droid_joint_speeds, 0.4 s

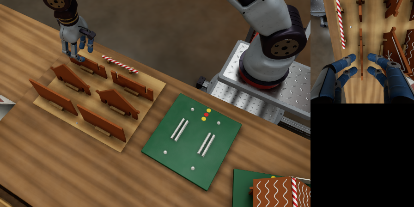R joints 62 41 80 0 60 -63, 593 -575 106, 0 1 -100, 100 0 0, 27, tips 18 -22 147, 18 21 147, -18 21 147, -18 -21 147. Torso joints 384. Base. Camera 1021 -18 878, -42 -26 -87, -50 87 -1

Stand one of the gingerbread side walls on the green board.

[0.01, 0.11, 0.08, 0.00, -0.19, -0.01, 0.86, 0.000, 0.007, 0.000, 0.000, -0.005, -0.001, 0.000, -0.005, -0.001, 0.000, 0.005, -0.001, 0.000, 0.000, 0.000, 0.000]
